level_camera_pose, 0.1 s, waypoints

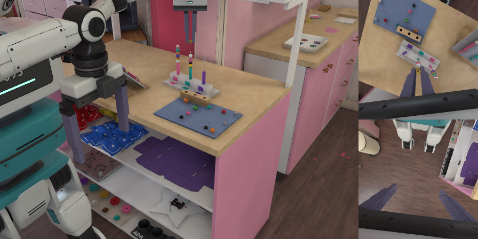R -174 430 613, 0 100 0, 55 0 84, 128. L 41 444 1345, 1 100 0, -100 0 9, 14. Base. Camera 665, -1 52 85, 100 1 0
R456607403500600500555500584128 L510611586501600500400500509014 B500500500

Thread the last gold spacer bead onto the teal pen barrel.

R457607403 L510615586500600500400500508010
